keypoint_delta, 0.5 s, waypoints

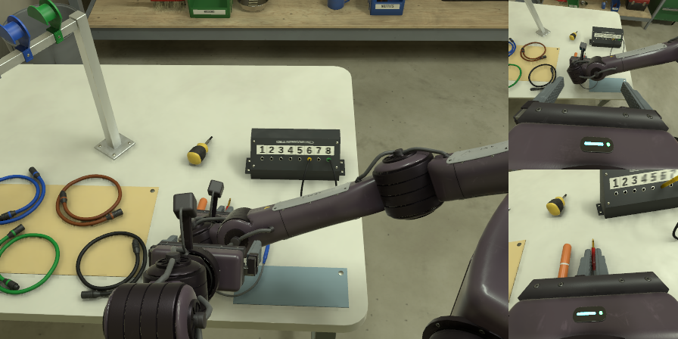R -97 960 792, 12 57 82, 99 0 -15, 7. L -85 698 513, 11 63 77, 99 -2 -12, 110. Camera 976, -3 73 69, 100 4 0

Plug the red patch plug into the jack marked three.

R508474509504517486489517488 L500499500499501501499501501
